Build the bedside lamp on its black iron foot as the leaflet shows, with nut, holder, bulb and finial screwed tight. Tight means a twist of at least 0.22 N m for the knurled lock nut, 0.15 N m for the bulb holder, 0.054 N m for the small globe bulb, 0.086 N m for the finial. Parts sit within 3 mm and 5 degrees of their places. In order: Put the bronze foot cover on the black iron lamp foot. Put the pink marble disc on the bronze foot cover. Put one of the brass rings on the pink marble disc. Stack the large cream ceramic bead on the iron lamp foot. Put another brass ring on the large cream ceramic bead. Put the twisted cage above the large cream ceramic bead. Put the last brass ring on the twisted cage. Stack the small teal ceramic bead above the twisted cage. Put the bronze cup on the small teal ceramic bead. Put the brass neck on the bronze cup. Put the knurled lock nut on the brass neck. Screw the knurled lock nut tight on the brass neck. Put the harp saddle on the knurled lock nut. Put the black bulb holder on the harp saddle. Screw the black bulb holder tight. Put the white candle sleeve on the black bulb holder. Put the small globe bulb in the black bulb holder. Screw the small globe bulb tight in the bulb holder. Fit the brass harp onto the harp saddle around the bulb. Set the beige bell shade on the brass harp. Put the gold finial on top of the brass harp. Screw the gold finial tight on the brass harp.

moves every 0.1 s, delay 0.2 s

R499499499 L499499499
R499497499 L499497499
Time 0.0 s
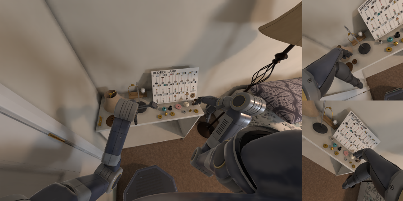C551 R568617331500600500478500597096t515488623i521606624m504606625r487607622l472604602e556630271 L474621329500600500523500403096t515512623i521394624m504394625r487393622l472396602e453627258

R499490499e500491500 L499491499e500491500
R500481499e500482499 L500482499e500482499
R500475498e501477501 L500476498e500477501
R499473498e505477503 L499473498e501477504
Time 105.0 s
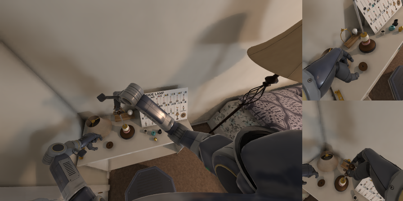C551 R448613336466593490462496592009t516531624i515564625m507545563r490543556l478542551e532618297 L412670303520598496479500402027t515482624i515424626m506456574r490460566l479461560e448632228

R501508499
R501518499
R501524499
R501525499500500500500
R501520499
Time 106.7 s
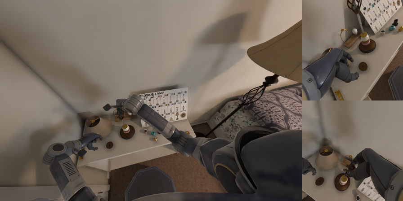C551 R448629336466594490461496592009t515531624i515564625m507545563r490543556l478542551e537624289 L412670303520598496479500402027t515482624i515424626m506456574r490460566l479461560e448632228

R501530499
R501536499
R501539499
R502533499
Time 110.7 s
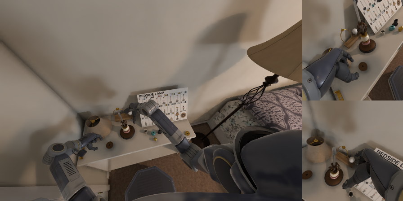C551 R464646343466594490461496592072t515488623i515605624m507544574r490540566l479539559e546630276 L412670303520598496479500402027t515482624i515424626m506456574r490460566l479461560e448632228

R540516493500498499500t500512494i500487495
R546518493500498499500t500511487i500487487
R547519492500498499500t502511486i501488486
R548520492500498499500t501511498i501491498m500500499r500500499l500500499
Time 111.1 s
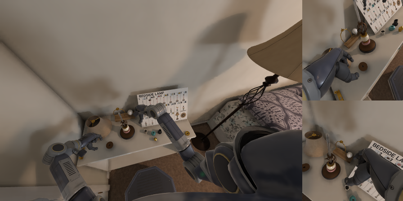C551 R477651341467594489459497591047t515505622i515591625m507544574r490540566l479539559e549632264 L412670303520598496479500402027t515482624i515424626m506456574r490460566l479461560e448632228

R548520493500497498500t500501498i500500497m500500501r500499500l500500501
R548520492t498500496i500500495
R548520492500498499500t500498493i500500492r500500501l500500501
R548520492500497498500
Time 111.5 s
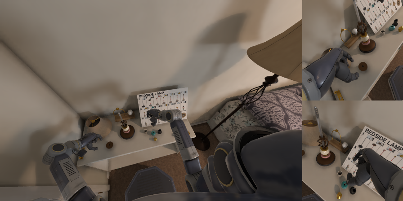C551 R498660338469594488456497590029t516517614i516578615m507544574r490540565l479539559e547632249 L412670303520598496479500402027t515482624i515424626m506456574r490460566l479461560e448632228

R548520492500497498500
R548520493500498499500
R548519493500498499500
R548519493500497498500
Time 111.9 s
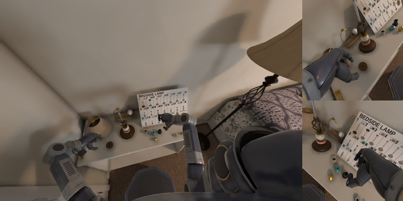C551 R516668335471595487454498589031t516515607i516578608m507544575r490540566l479539560e543631244 L412670303520598496479500402027t515482624i515424626m506456574r490460566l479461560e447632228

R548520492
R548520492500498498500
R548519493500497498500
R547519492
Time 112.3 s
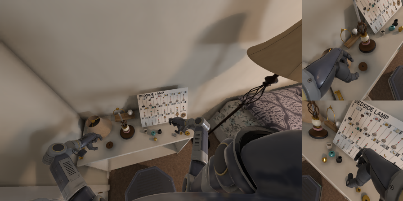C551 R540678332473595486451499587031t516515607i516578608m507544575r490540566l479539560e541632247 L411670303520598496479500402027t515482624i515424626m506456574r490460566l479461560e447632228

R547520492500498499500
R546521494500498498500
R541521497500498498500
R527520502
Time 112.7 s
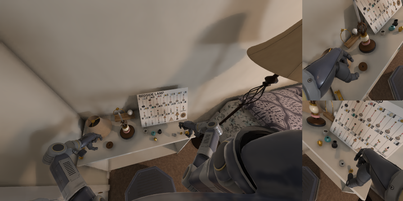C551 R561687328475596486448499585031t516515607i516578608m507544575r490540566l479539560e545632256 L411670303520598496479500402027t515482624i515424626m506456574r490460566l479461560e447632228

R512519506500499499500e514499511
R504512505
R501504502
hold
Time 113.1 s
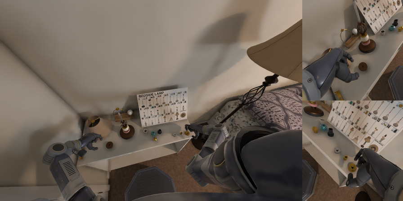C551 R573695329476596485446500584031t516515607i516578608m507544575r490540566l479539560e551632264 L411670303520598496479500402027t515482624i515424626m506456574r490460566l479461560e447632228

hold
hold
hold
hold
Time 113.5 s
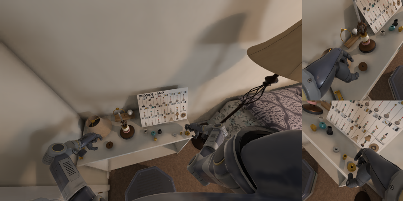C551 R574697330477596485446500584031t516515607i516578608m507544575r490540566l479539560e552632264 L411670303520598496479500402027t515482624i515424626m506456574r490460566l479461560e447632228

R499500499
hold
R499499500
hold
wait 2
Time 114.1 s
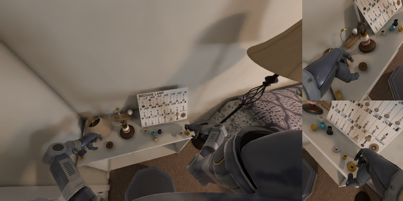C551 R574697330477596485446500584031t516515607i516578608m507544575r490540566l479539560e552632264 L411670303520598496479500402027t515482624i515424626m506456574r490460566l479461560e447632228

R499504502
R499510505
R499513506
R499514504
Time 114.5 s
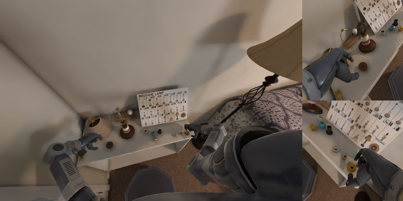C551 R573699331477596485446500584031t516515607i516578608m507544575r490540566l479539560e552631265 L411670303520598496479500402027t515482624i515424626m506456574r490460566l479461560e447632228

R499514502
R499513500
R500508499
hold
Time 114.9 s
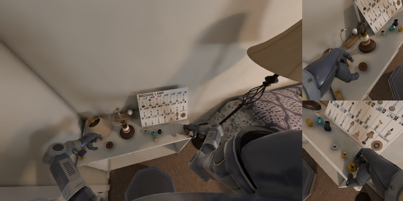C551 R573705333477596485446500584031t516515607i516578608m507544575r490540566l479539560e554631267 L411670303520598496479500402027t515482624i515424626m506456574r490460566l479461560e447632228

R500501499
hold
Rt499500500
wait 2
Rt500505499i501495500
hold
Ri501495500
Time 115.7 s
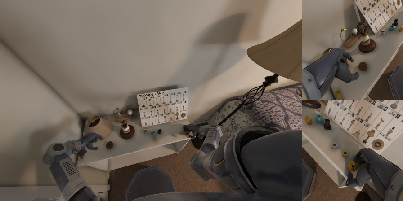C551 R573706333477596485446500584031t516515607i516578608m507544575r490540566l479539560e555631268 L411670303520598496479500402027t515482624i515424626m506456574r490460566l479461560e447632228

Rt500504500i500495500
Ri500495500
Rt500503500i500495500
Rt500499500i500499500m500500499
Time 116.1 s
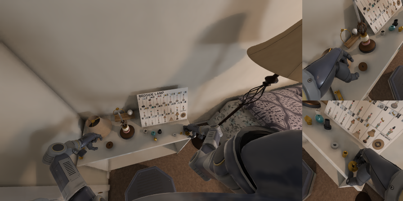C551 R573707333477596485446500584024t516520606i517573608m507544575r490540566l479539560e555631268 L411670303520598496479500402027t515482624i515424626m506456574r490460566l479461560e447632228

Rt500503499i501496498m500500497r500500498l500501498
Rt500507498i501493497r500500497l501500497
Rt500509498i501492497m500500497l501500497
R500496500t501510498i502490497m500500497r500500497l501500497
